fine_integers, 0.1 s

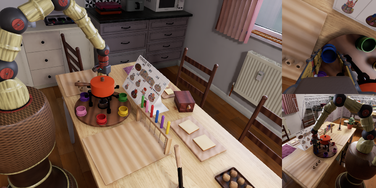R 605 -41 78, 0 0 -100, 9 -100 0, 54. Base. Camera -231 -1028 927, 65 50 -57, 65 -75 7
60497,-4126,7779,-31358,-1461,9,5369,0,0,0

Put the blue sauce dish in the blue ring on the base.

60585,-4185,7328,-31363,-1460,19,4486,4,-4,3
